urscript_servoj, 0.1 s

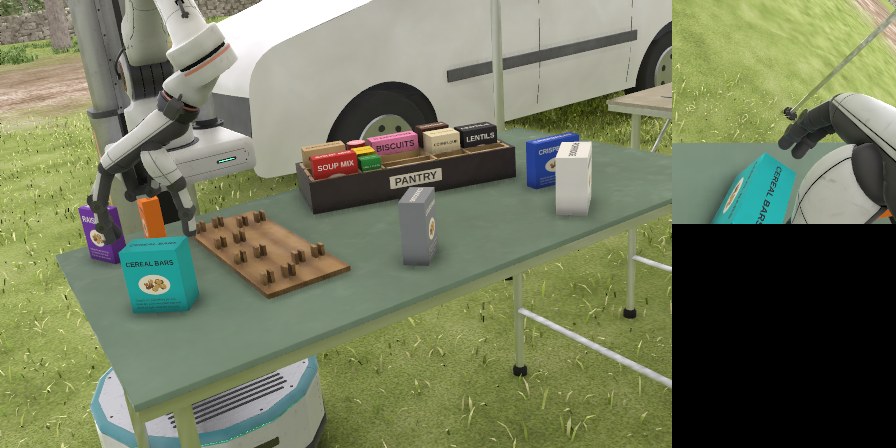R joints 7 41 79 -62 100 100, 627 -194 139, 0 0 -100, -61 -79 0, 111, tips 21 0 177, 34 132 178, 9 132 178, -14 57 93, -30 55 85. Torso joints 516. Base. Camera 1697 -414 491, -83 43 -34, 50 86 -12
servoj([0.1208, 0.7088, 1.3772, -1.0814, 1.7422, 1.7513])
rq_move(47)
set_thumb([0.021, 0.000, 0.177])
set_index([0.034, 0.132, 0.178])
set_middle([0.009, 0.132, 0.178])
set_ring([-0.014, 0.057, 0.093])
set_little([-0.030, 0.055, 0.085])
set_torso([0.516])
set_base([0.000, 0.000, 0.0000])

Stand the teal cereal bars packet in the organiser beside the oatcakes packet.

servoj([0.1219, 0.7125, 1.3837, -1.0767, 1.7295, 1.7616])
set_index([0.034, 0.133, 0.178])
set_middle([0.009, 0.133, 0.178])
